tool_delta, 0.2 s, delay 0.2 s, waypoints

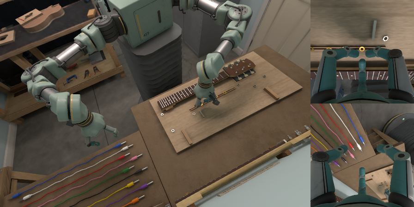R -315 575 221, 0 100 0, 58 0 82, 80, tips 0 -48 147, 42 24 147, -42 24 147. L 134 687 414, 0 100 0, -58 0 -81, 18, tips 0 17 133, 15 -8 133, -15 -8 133. Base. Camera 739, -14 84 52, 99 16 0

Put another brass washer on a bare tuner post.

R500500500500500500499t500499500i500500500m500500500 L501500529500500500500t500500500i500500500m500500500 B500500500
